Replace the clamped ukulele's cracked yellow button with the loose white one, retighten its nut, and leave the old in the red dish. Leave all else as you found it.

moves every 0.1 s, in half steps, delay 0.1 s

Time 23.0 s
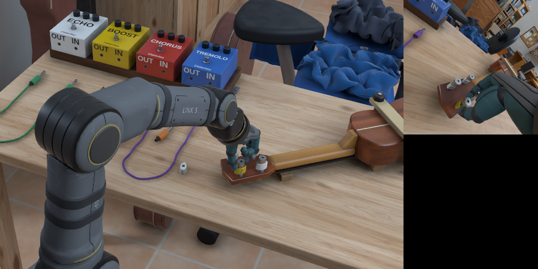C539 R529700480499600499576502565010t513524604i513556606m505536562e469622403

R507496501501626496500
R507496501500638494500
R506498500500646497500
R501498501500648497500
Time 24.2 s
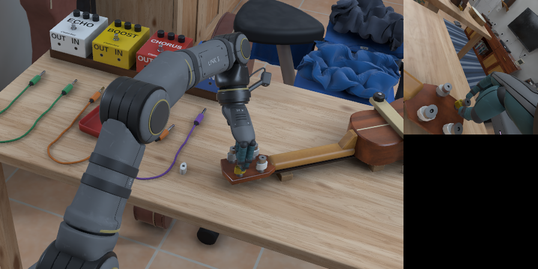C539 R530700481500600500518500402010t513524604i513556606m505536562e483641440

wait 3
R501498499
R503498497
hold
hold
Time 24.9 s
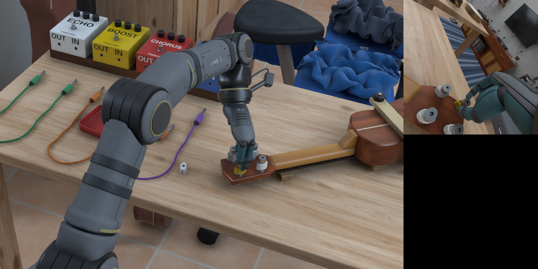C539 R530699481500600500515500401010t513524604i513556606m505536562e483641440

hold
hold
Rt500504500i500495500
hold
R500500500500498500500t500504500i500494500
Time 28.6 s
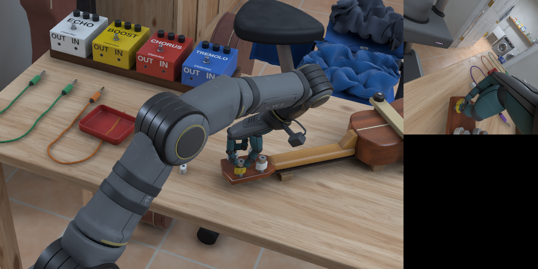C539 R530699480500600500400500509003t515529604i513550605m506538553e497640429

R501498501500476500500t496508497
hold
hold
R503500503
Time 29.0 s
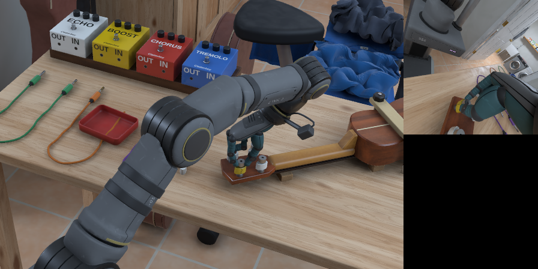C539 R530699480500600500400500492003t513529604i513550605m506538553e499645433

R501500501
hold
hold
hold
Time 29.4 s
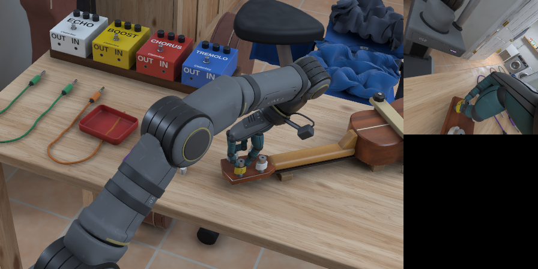C539 R530699480500600500400500492003t513529604i513550605m506538553e499645433

Rt499505499i501493498
R502498504500502500500t500501500i500499500
Rt500499500i500501500
R502500504500506500500t500499500i500501500
R501500501500518500500t500498500i500502500
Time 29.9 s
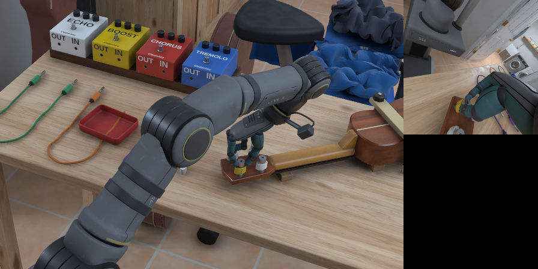C539 R530699480500600500400500493005t513527604i513552606m506538553e499645433

R501500501500536500500t500498500
R503498500500572500500t500498499i500502499
R501498499500606500500t500499499
R501498499500632500500m500500501
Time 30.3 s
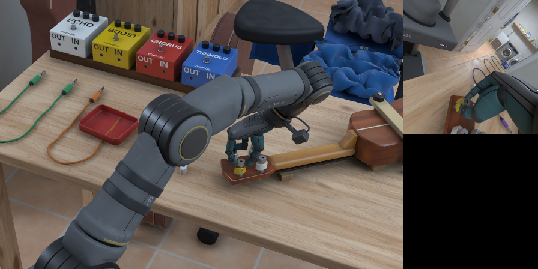C539 R530700481500600500401501517008t513525604i513554605m506538553e498642431

R500498500501642501500t500499501i500501500m500499505
R501498499501646501500
R501498499501648501500m500500504
R500500497500648500500t500499500m500500502
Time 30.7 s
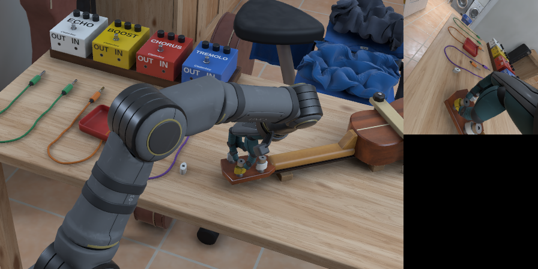C539 R530699481500600500450500587009t513524604i513555605m506537557e485628417

R500500497500646500500t500499500m500500502
R500500497500632500500
R501500499501618499500m500500502
R503498500501606499500
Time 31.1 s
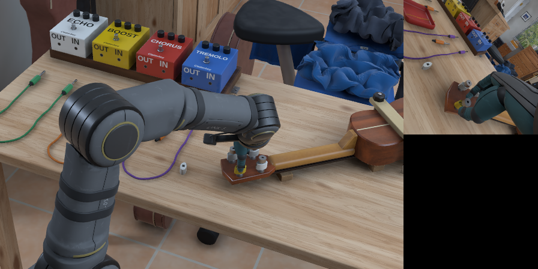C539 R530700480500600498515502599010t513523604i513555605m506537559e475624408

R501498501501596499500m500500502
R502496504504590498500
R502496504504586498500m500500502
R503498503501590499500
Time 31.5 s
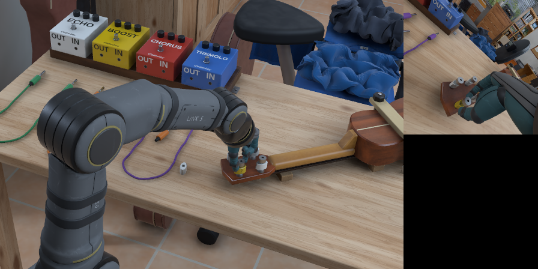C539 R530700480499600499563502577010t513523604i513555605m506537561e469622403

R503498503501600499500
R506496502500612497500
R506496502501626496500
R507496501501638496500
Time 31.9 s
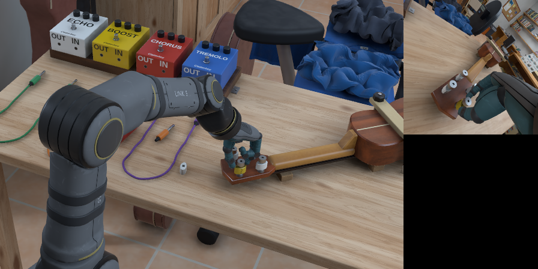C539 R529700480498600499594502533010t513523604i513555605m506537562e469623406

R506498500501646496500
R503498500498648496500
R500500500497648497500
R499500499499648499500
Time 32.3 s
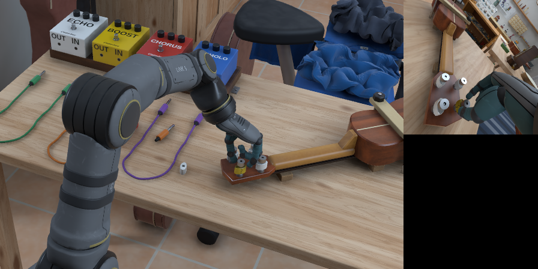C539 R530699480499600500590501456010t513523604i513555605m506537562e473626420

R499500499499648499500
R499500499499640499500
R500500500497602500500
hold
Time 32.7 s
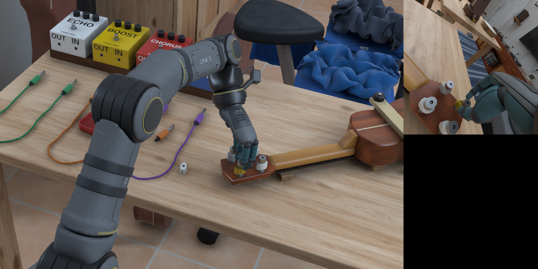C539 R530699480500600500531500405010t513523604i513555605m506537562e480637436

hold
hold
hold
hold
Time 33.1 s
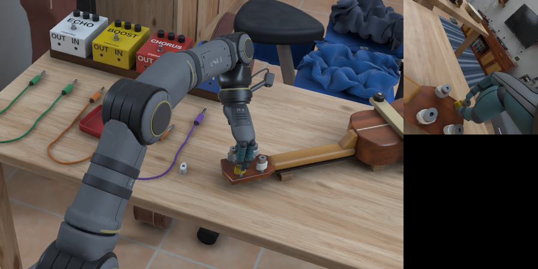C539 R530699481500600499515500401010t513523604i513555605m506537562e483642440

Rt500504500i500496500
hold
R501498499500498500500t500504500i500496500
R501498499500496500500t500504500i500496500
Rt500502500i500501500
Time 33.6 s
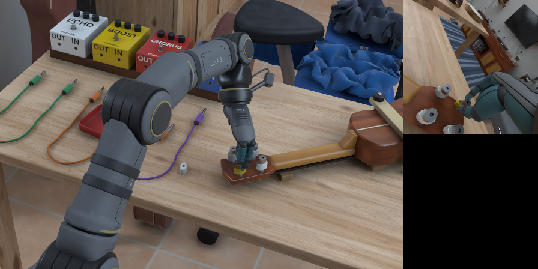C539 R530699480500600499516499401005t513527604i513552605m506537562e483642440

R501500499501494501500t500503499i500497499
R501500499501486501500t500506498i501492498m500500497
R501500499500470500500i501492498
R500498500501434499500t500508498i501492498
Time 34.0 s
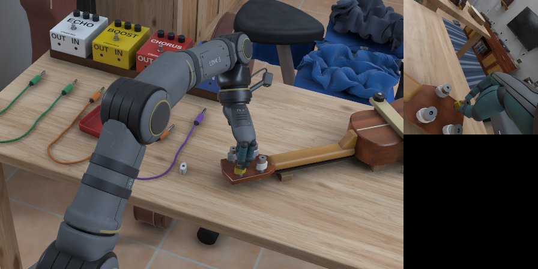C539 R530699480499600500521500402004t513527604i513550605m506537561e483641439

R500498500500398500500m500500497
R500498500500370500500
R501498499500358500500t500506498i501494498m500500497
R501498499500352500500i501495498m500500497
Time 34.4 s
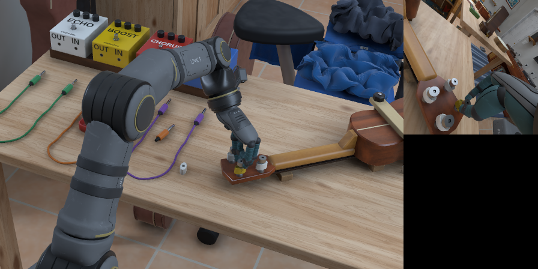C539 R530699480500600500568500427003t513528604i513550605m506537557e478633432

R499498499500352500500t500507498i501495498
R499498499500352500500t500509497i501494498m500500498
R499498499501354499500t500510497i501493498m500501498
R500498497501368499500t500510497i501492497
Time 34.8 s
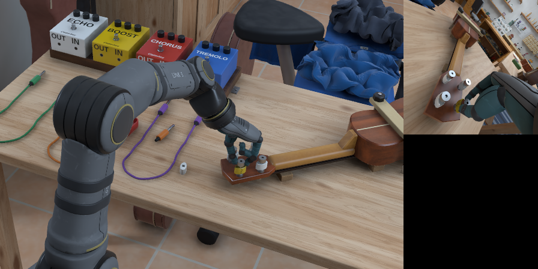C539 R530699481499600499600501500003t514528604i513550605m506537555e472625415

R501498499503386500500t500510497i502490497
R501498499503400500500t499509497m500500499
R504498498503408500500
R504498498501412499500
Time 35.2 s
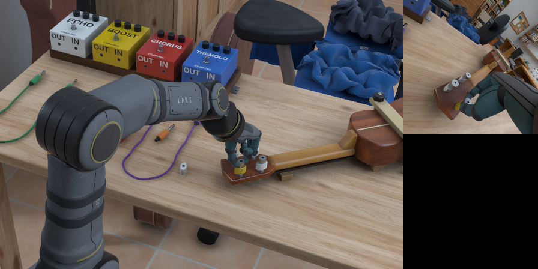C539 R529700480499600499580501560002t514530604i514551606m506538553e469622404

R506498500501416499500
R506498500501412501500
R504498501501398501500
R504498501503384503500
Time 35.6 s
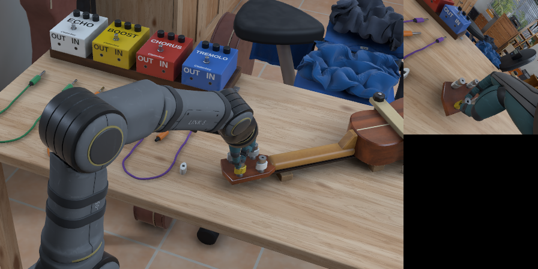C539 R530700480500600498543502590002t513530603i514552606m506538553e470622404

R503496503504368501500
R503496503504360504500
R503496503504354504500
R503498503503352505500i501488496
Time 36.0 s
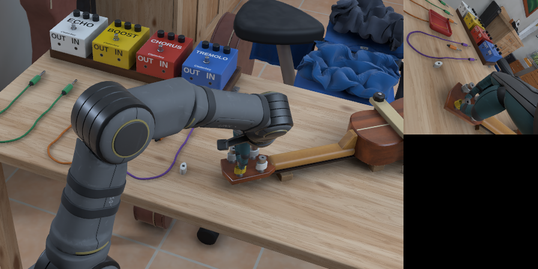C539 R530699480502600498473502596003t513529604i514551606m506538553e478625411

R503498500502350504500
R503498500502350504500
R503498500500350503500e568582580
R503498500500358503500
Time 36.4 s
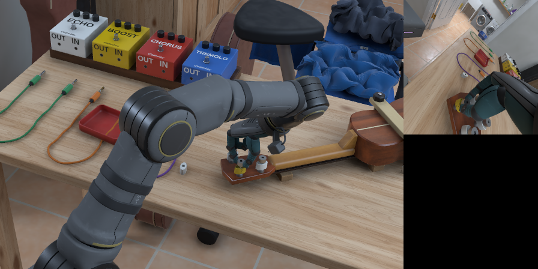C539 R530699480501600500411501546003t514529604i513550605m506538553e492634423

R503498500499398504500
R503498500497442503500
R503498500499476501500
hold
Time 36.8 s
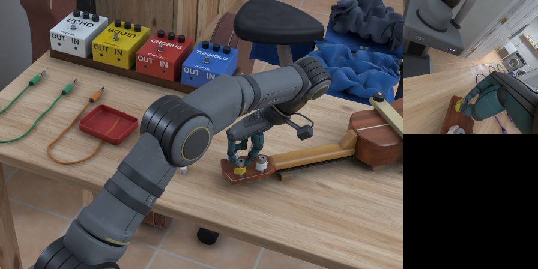C539 R530699480500600500400500494003t514529604i513550605m506538553e499644432

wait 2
Rt500504499i501494498
R501498501499502501500t499500500i500499500
R501498501499504501500t500499500i500501500
R500498500499506501500t500498500i500501500
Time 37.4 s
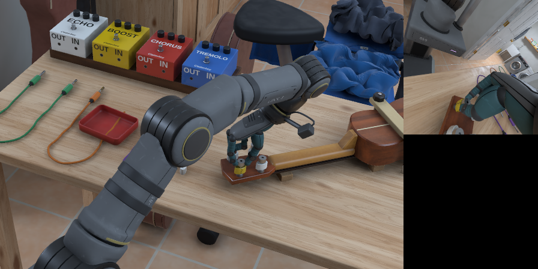C539 R530699480501600500400501492004t514528604i513551606m506538553e499645433

R500500500500518500500t500498500i500502500
R500500500500538500500t500497500
R500498500500574500500t500498500i500502500
R501498499500608500500m500500502
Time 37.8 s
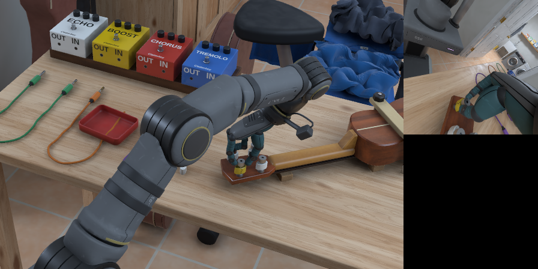C539 R530699481500600500400500500007t513526604i513554606m506538553e498644432

R501498499500630500500t500499500m500499506
R501498499501642501500t500499500m500499507
R501498499501646501500
R501498499501648501500t500499501m499501503
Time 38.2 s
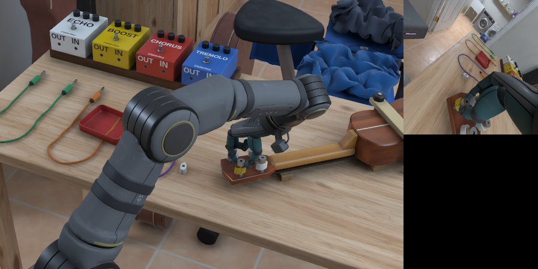C539 R530699481501600500420501560009t513525604i513555606m506536558e491634423

R501498499500648500500m499500502
R501500499500646500500
R500500497500632500500m500500502
R501500499501618499500
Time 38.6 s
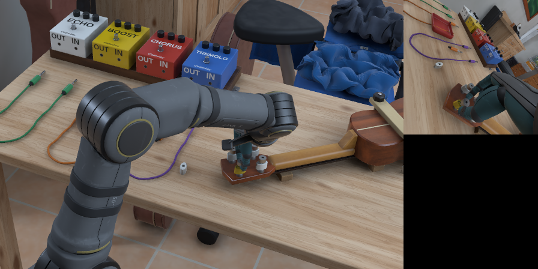C539 R530699480500600499489501599010t513524605i513555606m505537561e478625411

R501498499501606499500
R501498501503596497500
R502496504504590498500
R500496506504588498500
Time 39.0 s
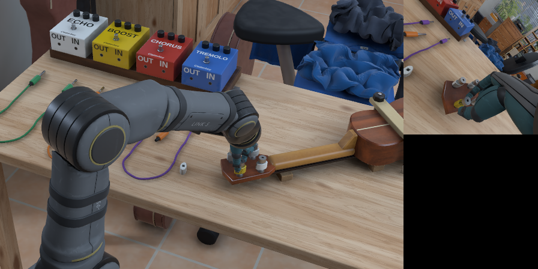C539 R530700480500600498549502587010t513524605i513555606m505537562e470622404

R502498504503594500500
R503498503501604499500
R506498502500614497500
R507496501501628496500
